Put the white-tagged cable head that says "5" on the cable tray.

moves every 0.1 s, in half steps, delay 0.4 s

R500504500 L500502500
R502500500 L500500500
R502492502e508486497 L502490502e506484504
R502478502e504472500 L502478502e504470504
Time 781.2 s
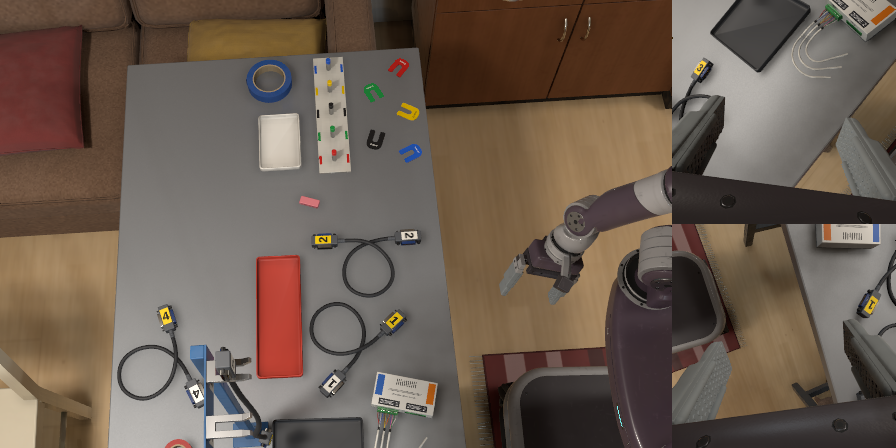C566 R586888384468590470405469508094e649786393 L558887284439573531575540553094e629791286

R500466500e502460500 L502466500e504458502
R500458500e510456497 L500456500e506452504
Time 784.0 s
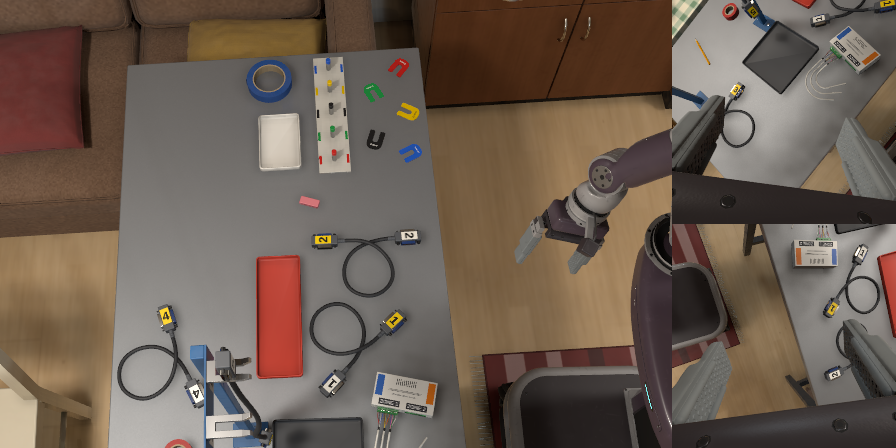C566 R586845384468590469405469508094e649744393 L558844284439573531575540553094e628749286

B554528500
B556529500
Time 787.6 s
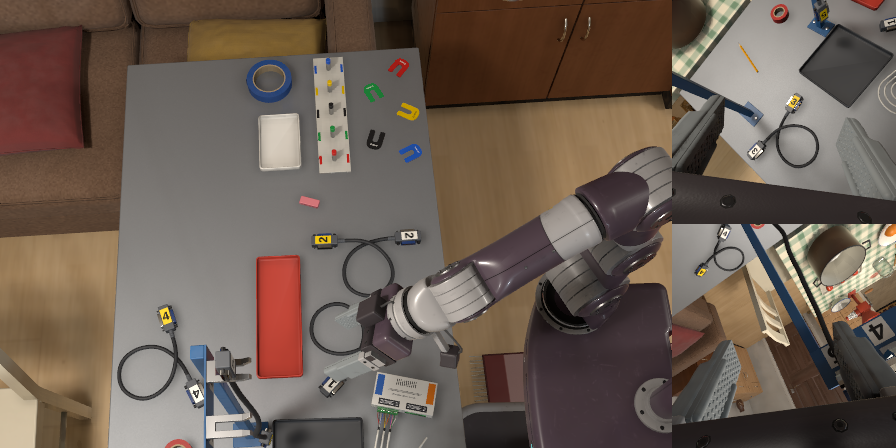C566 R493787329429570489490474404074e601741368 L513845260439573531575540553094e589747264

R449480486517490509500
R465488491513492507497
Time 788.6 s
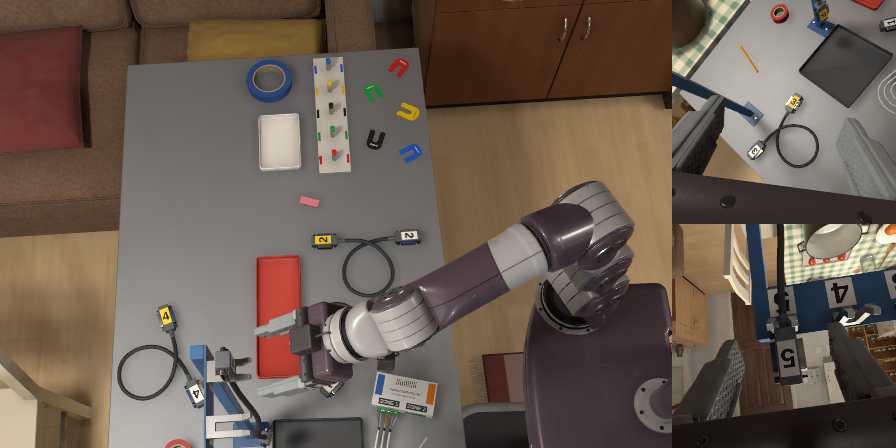C566 R473775321422562492510500400071e585744359 L513845260439573531575540553094e589747264

hold
hold
R508502499
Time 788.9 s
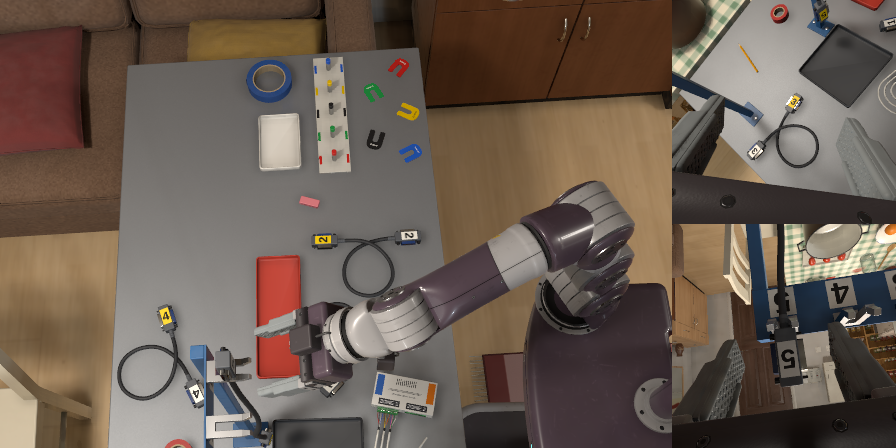C566 R473775321422562492510500400071e585744359 L513845260439573531575540553094e589747264

R510502499
hold
R508502501
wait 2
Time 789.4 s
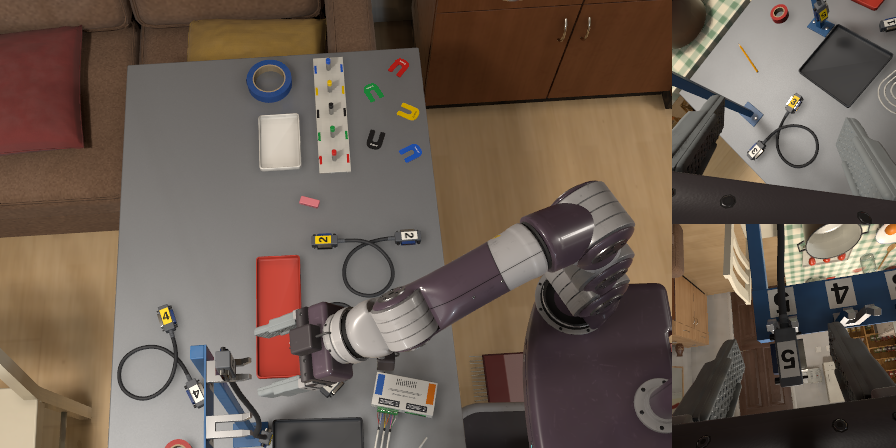C566 R473775321422562492510500400071e585744359 L513845260439573531575540553094e589747264

R490500501500506500494
R472498500500510500488
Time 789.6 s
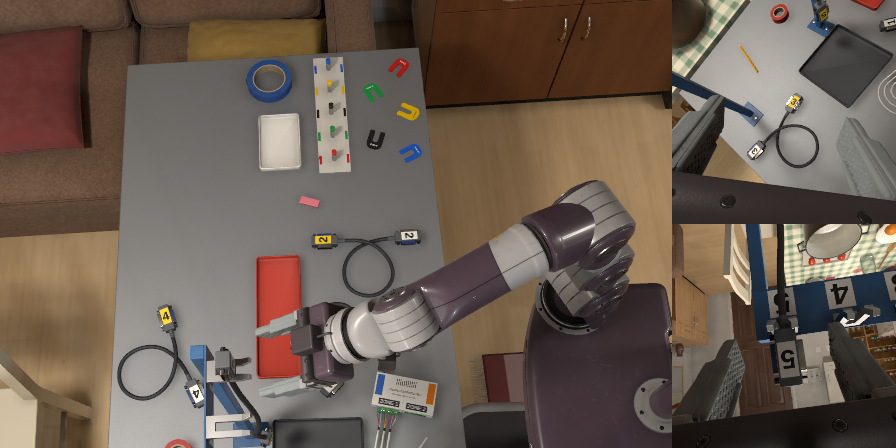C566 R473775321422562492510500400071e585744359 L513845260439573531575540553094e589747264

R458504499502508500500
R456512501502506500497
R464514503
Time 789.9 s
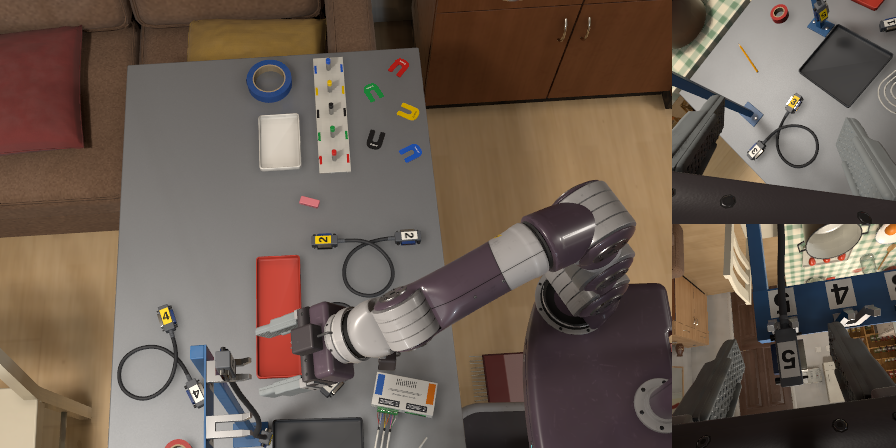C566 R472774321421562493508500400066e584744359 L513845260439573531575540553094e589747264

R478512502
R492506503
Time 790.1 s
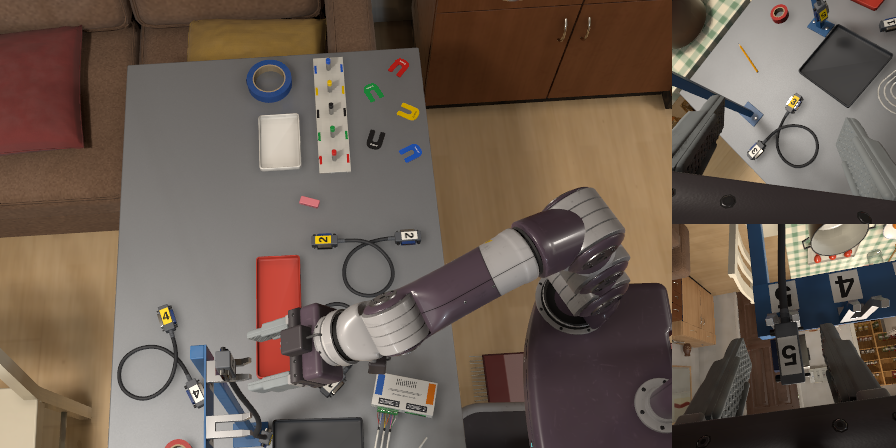C566 R467774321422562496505500400059e579746356 L513845260439573531575540553094e589747264

hold
R508502501
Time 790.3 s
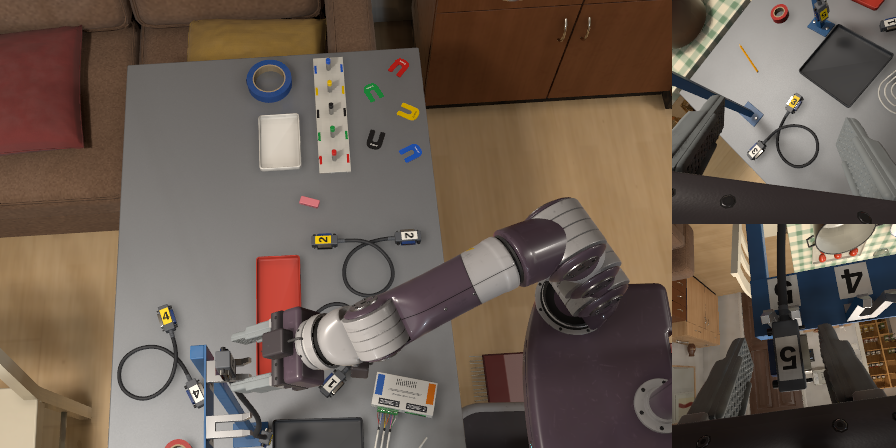C566 R462776321422563498504501400056e575748354 L512845260439573531575540553094e589747264

R508502499500500502460
R506502502500500500460
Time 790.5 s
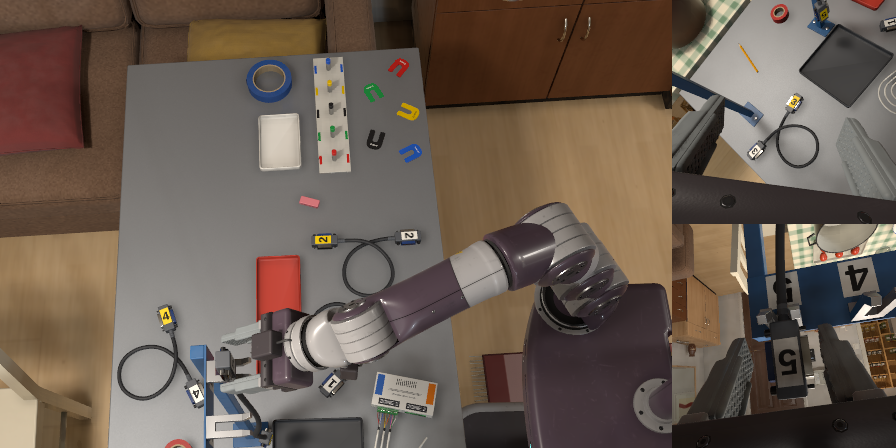C566 R460776321422562497504501400056e573749354 L512845260439573531575540553094e589747264

R506502502500500500461
R506504504
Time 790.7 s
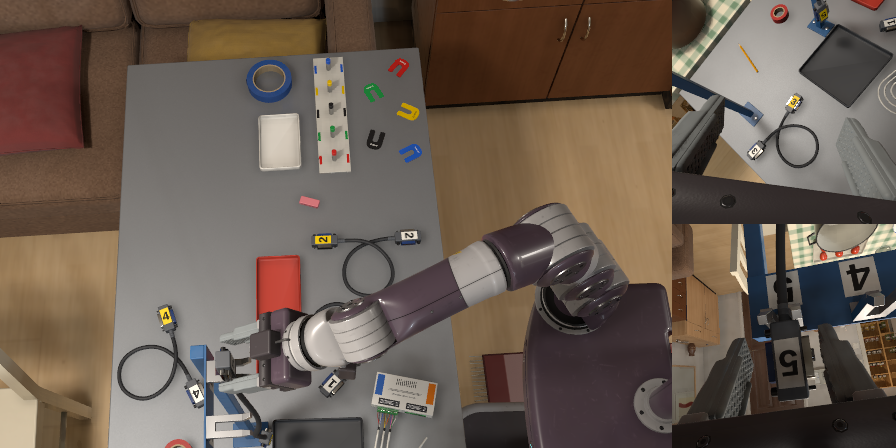C566 R460776321422562497504500400056e573749354 L513845260439573531575540553094e589747264

R506502504
R506494504
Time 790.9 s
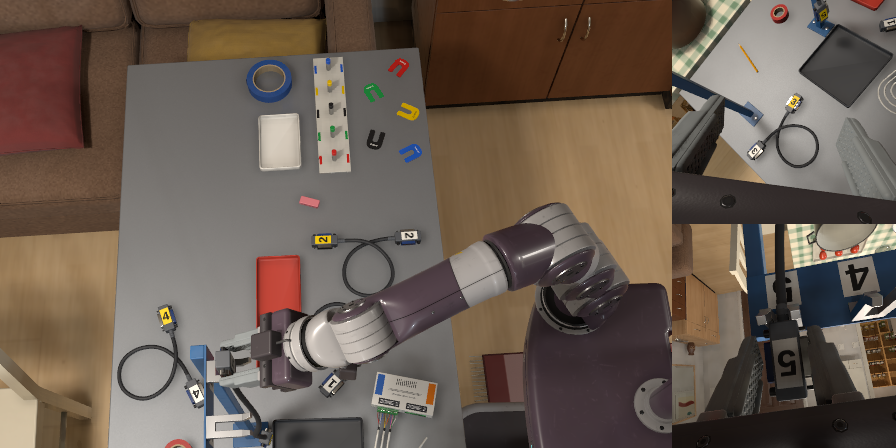C566 R460776321421562497504500400034e573749354 L513845260439573531575540553094e589747264

R506484504
R508476503
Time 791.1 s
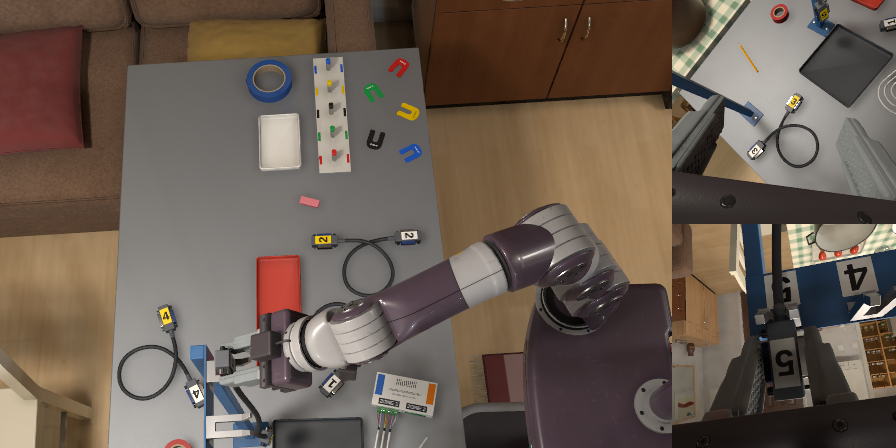C566 R460776321421562497504500400034e573749354 L513845260439573531575540553094e589747264

R510478503
R508486503
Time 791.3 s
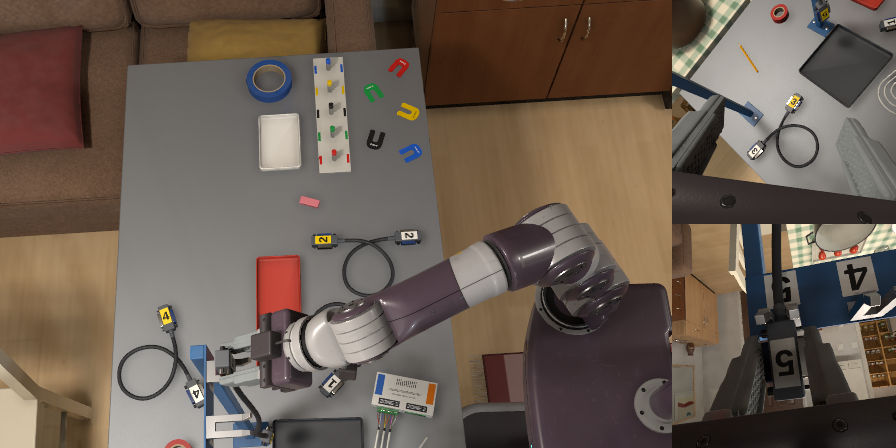C566 R460776321422562497504500400034e573749354 L513845260439573531575540553094e589747264

R508496501
hold
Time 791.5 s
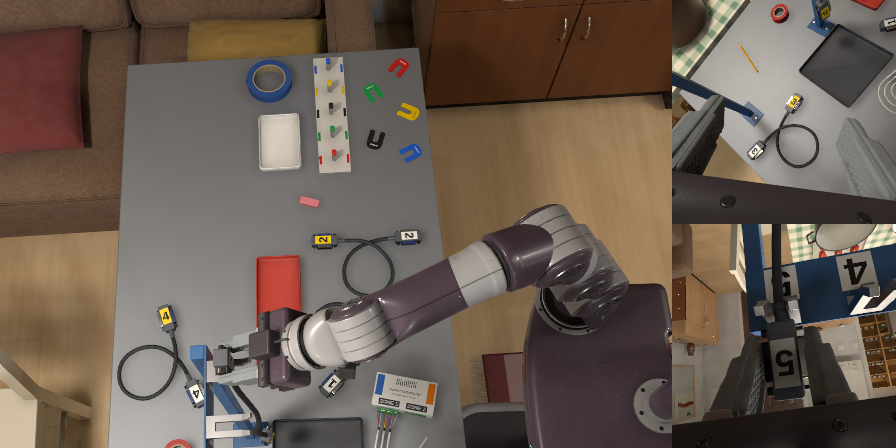C566 R460773321422562497504500400034e573749354 L512845260439573531575540553094e589747264

hold
hold
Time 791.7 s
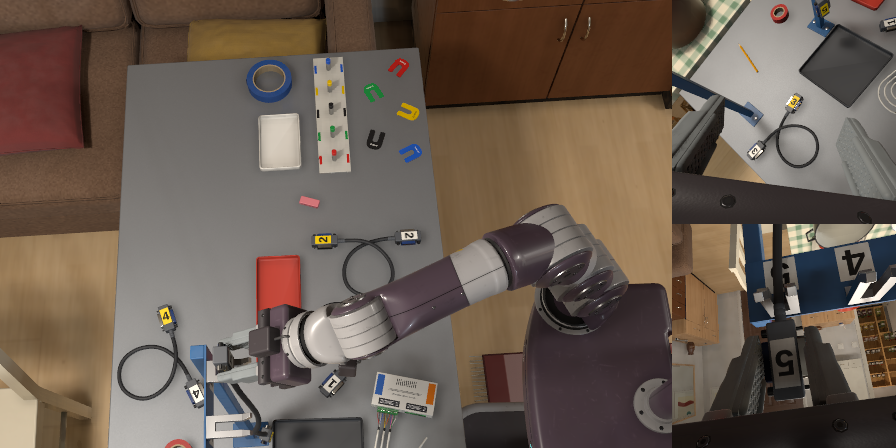C566 R460771321422562497504500400034e573749354 L513845260439573531575540553094e589747264

hold
R506502504
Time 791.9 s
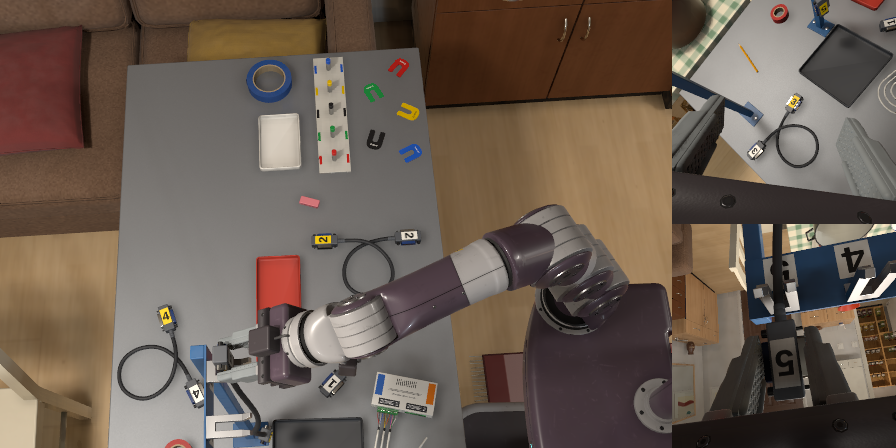C566 R460771321422562497504501400034e573749354 L513845260439573531575540553094e589747264

hold
hold
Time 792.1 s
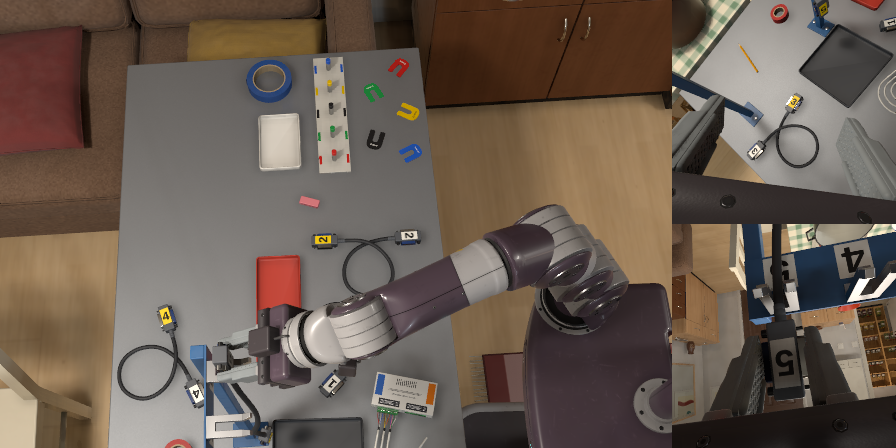C566 R460771321422562497504501400034e573749354 L512845260439573531575540553094e589747264

hold
R518502503
R530502504
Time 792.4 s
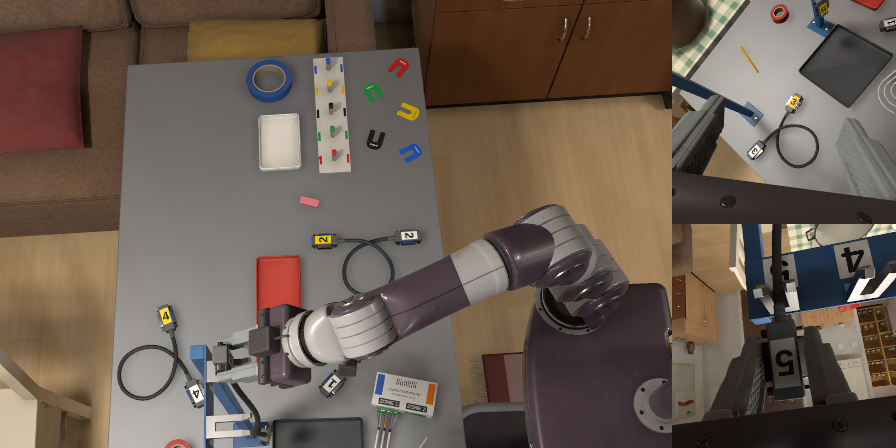C566 R460771321422562497504501400034e572749354 L513845260439573531575540553094e589747264

R544500503
R554498502
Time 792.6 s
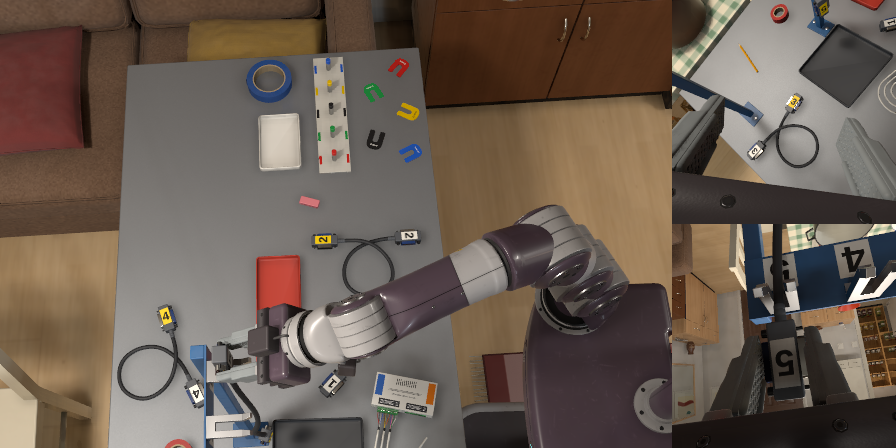C566 R460771321422562497504500400034e572749354 L513845260439573531575540553094e589747264

R560500503
R559502506502500500500
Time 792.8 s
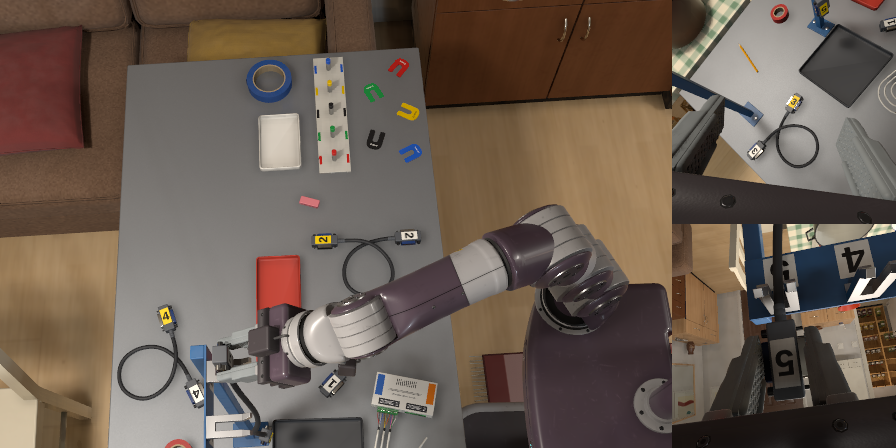C566 R461771321421562497504500400034e575748354 L512845260439573531575540553094e589747264

R543504517510496499500
R524508532520490496500
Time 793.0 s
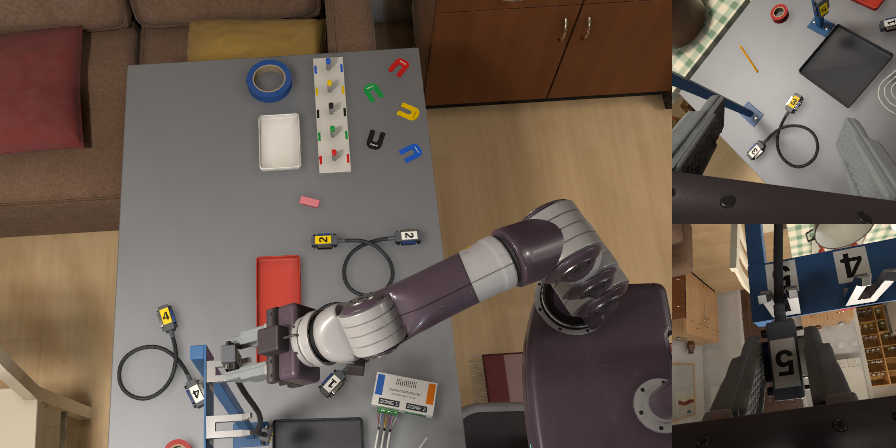C566 R465771321421561497504500400034e579746356 L512845260439573531575540553094e589747264

R500512554532482496500
R479514572542476497500
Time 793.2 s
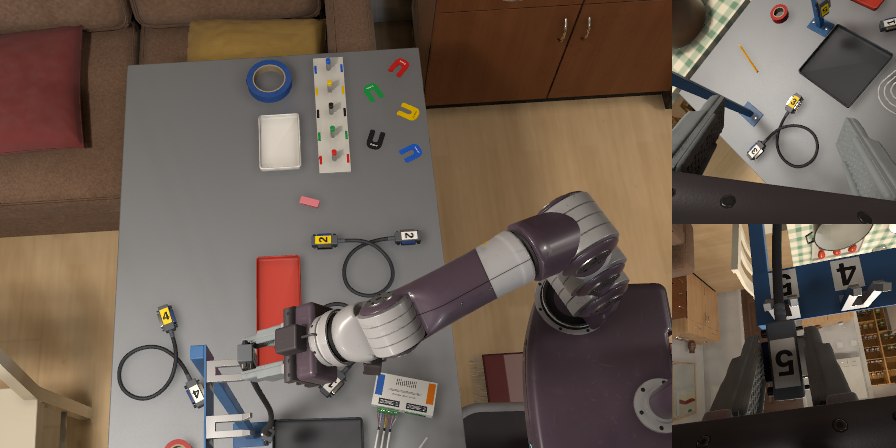C566 R471771322421561497504501400034e584744358 L513845260439573531575540553094e589747264

R466516585550472496500
R461518591552470496500
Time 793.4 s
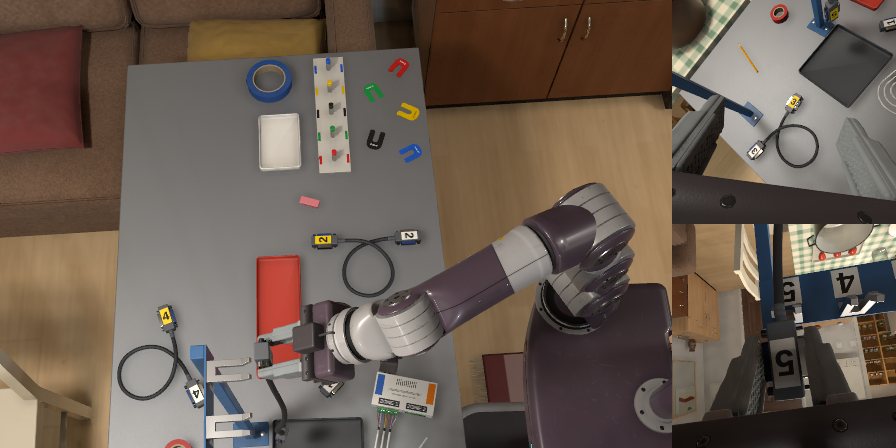C566 R475772324421561498506505400034e586744360 L513845260439573531575540553094e589747264

R461516591552470498500
R461516589552470500500
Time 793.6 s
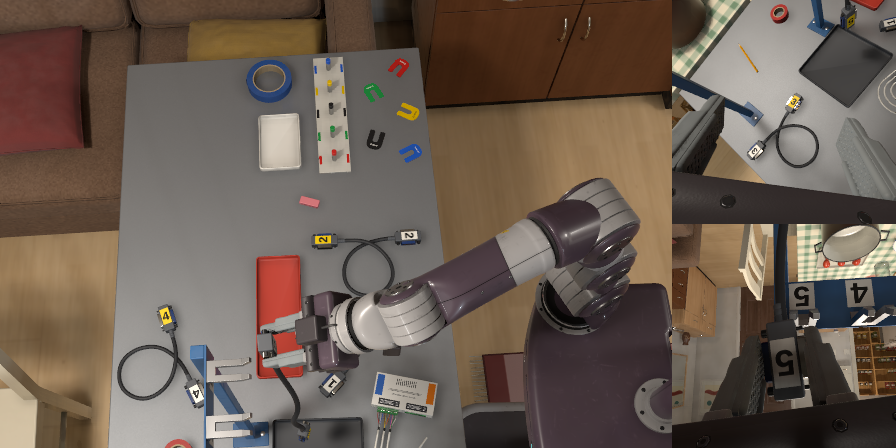C566 R473773329422563500514517403034e586744361 L513845260439573531575540553094e589747264

R460516587554472498500
R460520583552472498500
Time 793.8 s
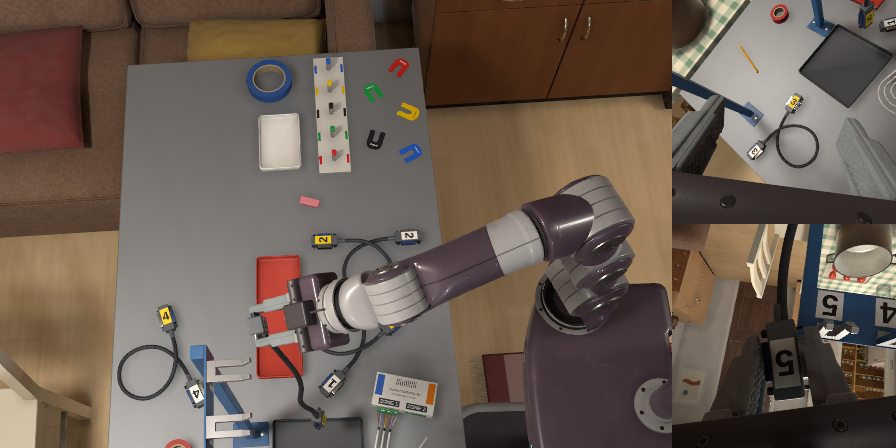C566 R468775338423563503525535409034e583744362 L512845260439573531575540553094e589747264

R458526579552472496500
R458530577552470496500
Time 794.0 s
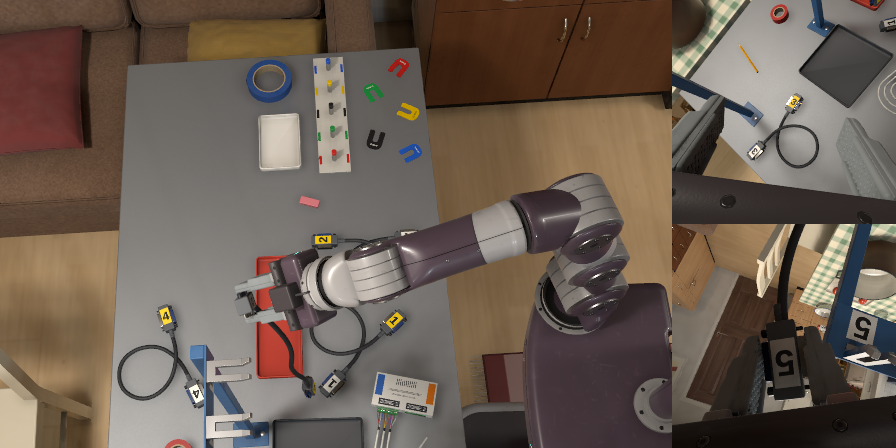C566 R463776347422563506535550421034e581745363 L512845260439573531575540553094e589747264

R457536571550472494500
R457538565548472494500
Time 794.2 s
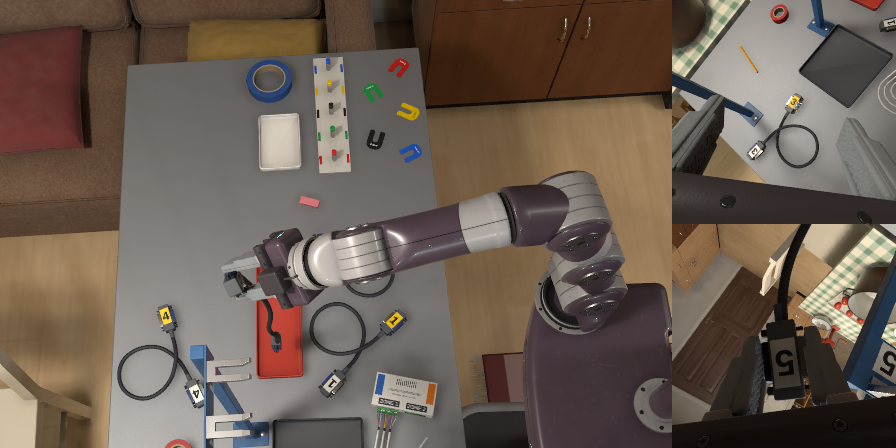C566 R458778356422562510543564436034e577746365 L513845260439573531575540553094e589747264

R456544557548474494500
R456548553548474494500
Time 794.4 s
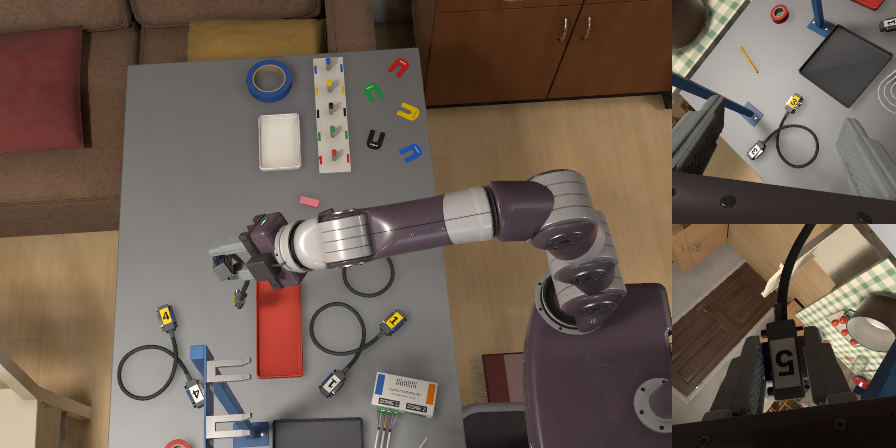C566 R453781364422561513550573453034e572747366 L513845260439573531575540553094e589747264

R454554550546474493500
R451560546546474493500
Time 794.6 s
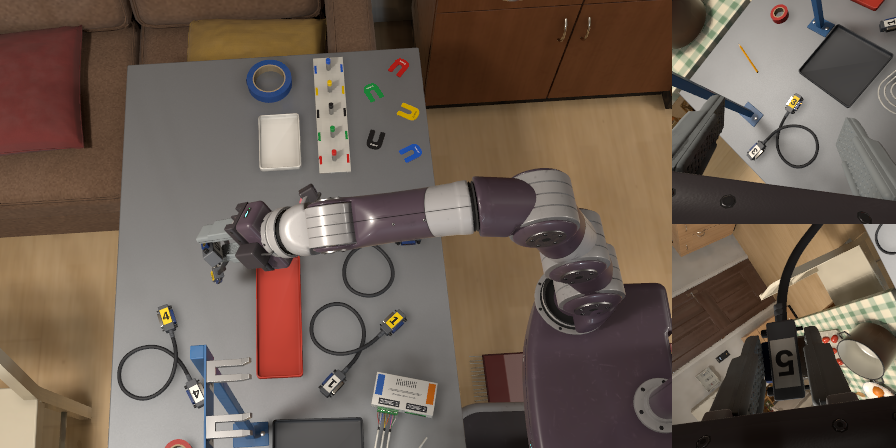C566 R448785371422561515555578472034e567750368 L512845260439573531575540553094e589747264

R451564544546474493500
R453564542546476493500
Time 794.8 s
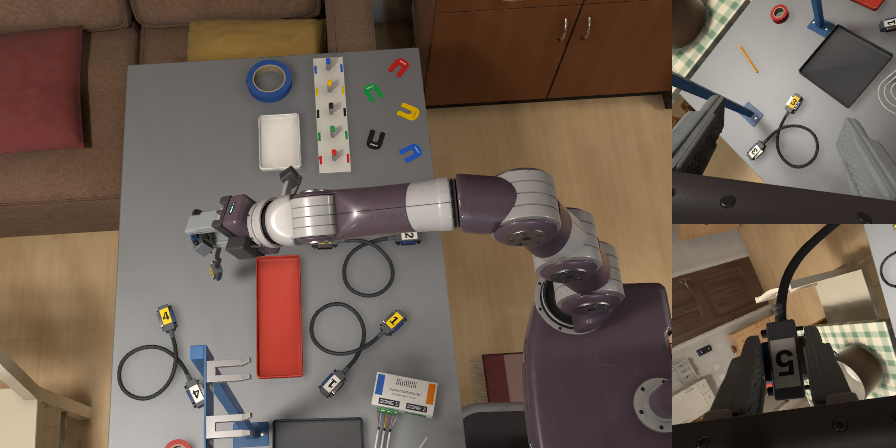C566 R442789377422559518559580491034e562753369 L513845260439573531575540553094e589747264

R459566539543476491500
R465572537541476489500
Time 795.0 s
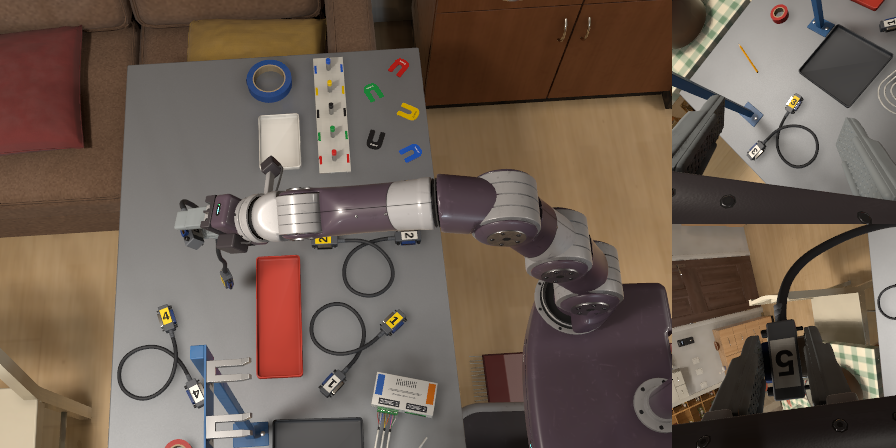C566 R436794382422559520562578509034e556757370 L513845260439573531575540553094e589747264

R471578534537478489500
R480582530535480489500
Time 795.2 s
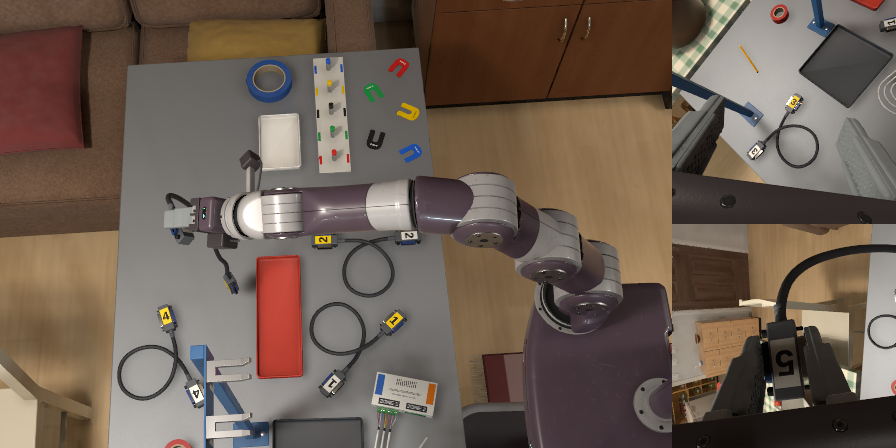C566 R430801386422558522562573528034e550762372 L512845260439573531575540553094e589747264

R492586523531482488500
R503592518525484488500
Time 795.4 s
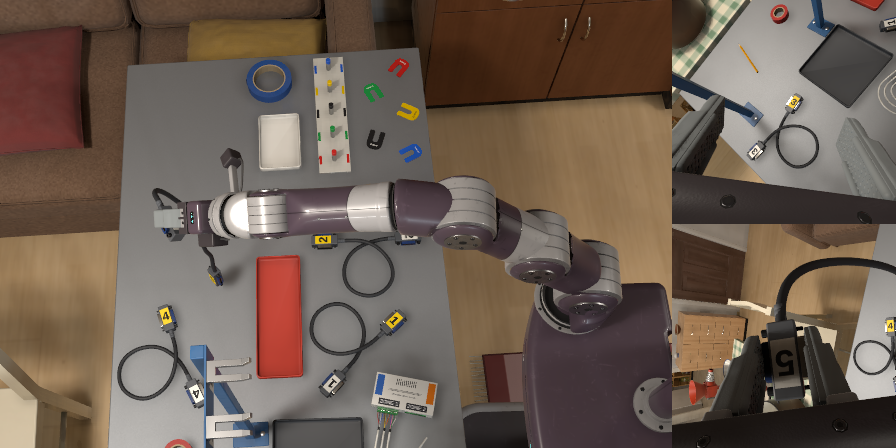C566 R425808390422558524562565544034e544768373 L512845260439573531575540553094e590747264

R515596513519488489500
R523600508515490487500
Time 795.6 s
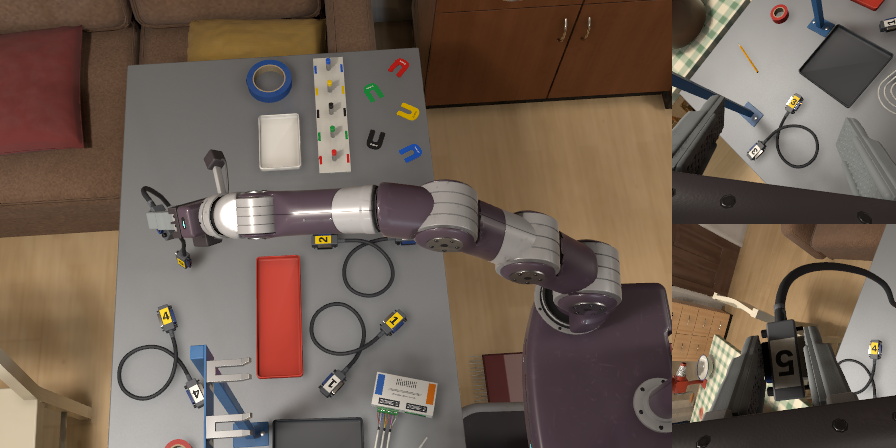C566 R420816394423558525561556556034e539774375 L512845260439573531575540553094e590747264

R531604506513492485500
R535608505513494485500
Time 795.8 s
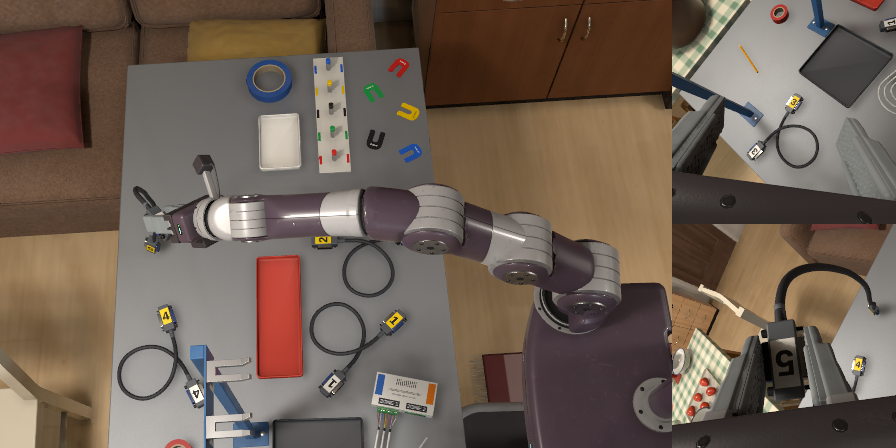C566 R418824396424559527559547566034e536778376 L512845260439573531575540553094e590747264

R536612503511494483500
R538612503511494483500
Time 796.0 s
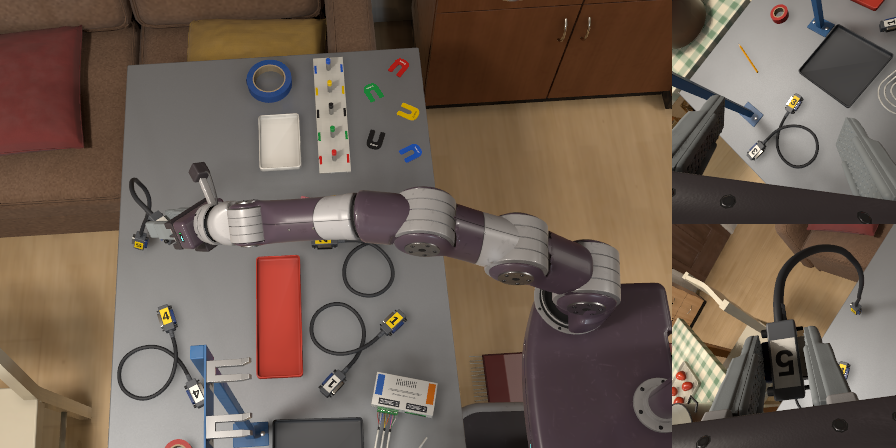C566 R418833397425560527558540571034e535782376 L513845260439573531575540553094e590747264

R542608505511494485500
R545604507509496487500
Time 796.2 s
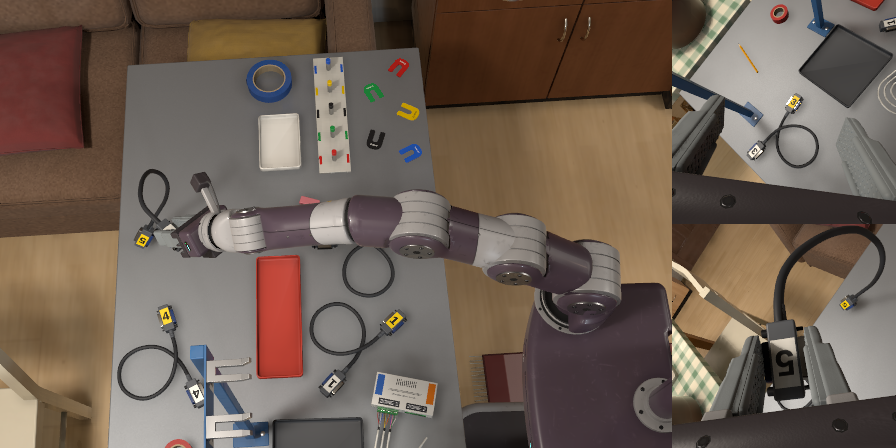C566 R420844398428564527558534574034e533785377 L513845260439573531575540553094e590747264

R549602506507496489500
R553600506507496489500
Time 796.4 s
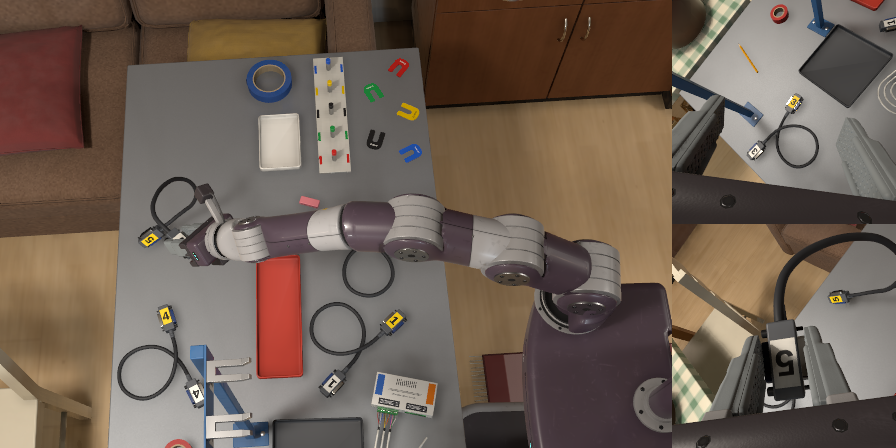C566 R422856398432567528558527577034e531790377 L513845260439573531575540553094e590747264

R557600506507496489500
R561600507507496491500
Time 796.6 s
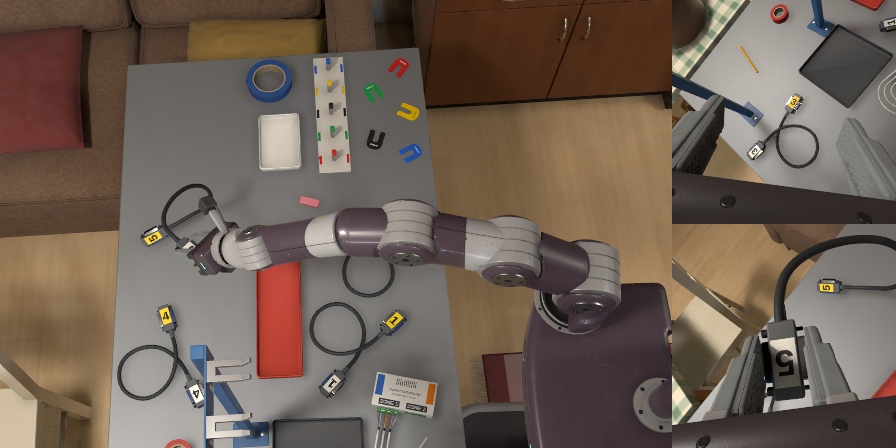C566 R424868399435570529557521579034e529795377 L512845260439573531575540553094e590747264

R563598509506496494500
R569600509506496494500
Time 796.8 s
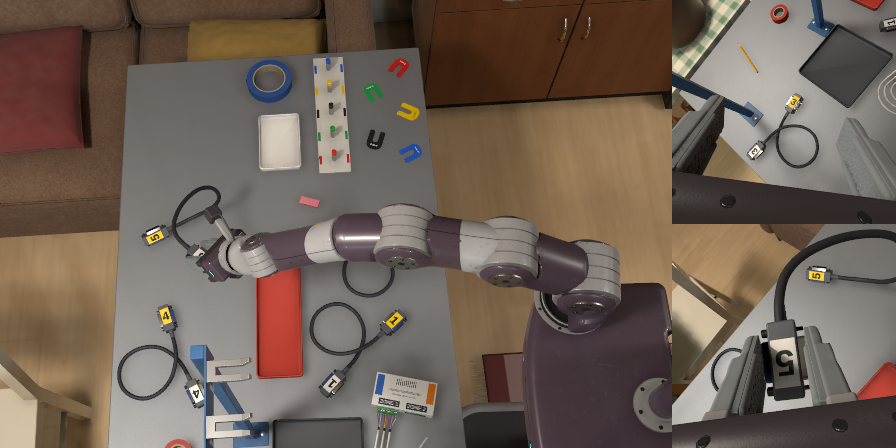C566 R427878400438573529557517581034e528800378 L513845260439573531575540553094e590747264

R577610506503496490500
R581612506503496490500
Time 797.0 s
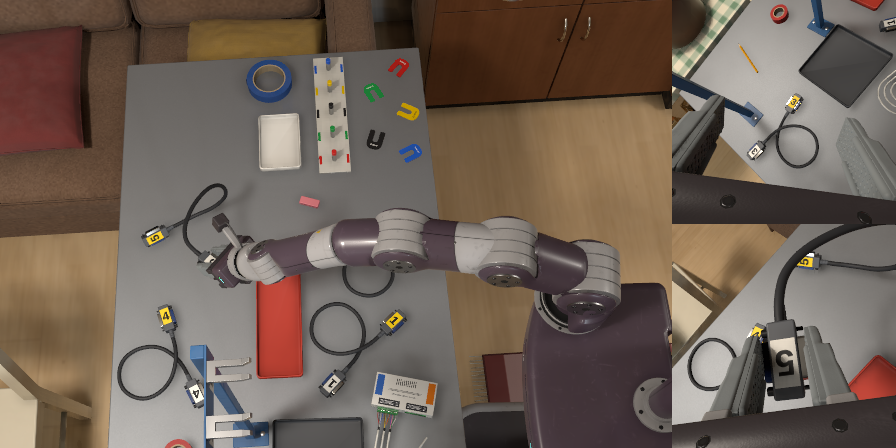C566 R431889401440575530556512582034e528806379 L513845260439573531575540553094e590747264

R589618503503496488500
R585612504503496490500
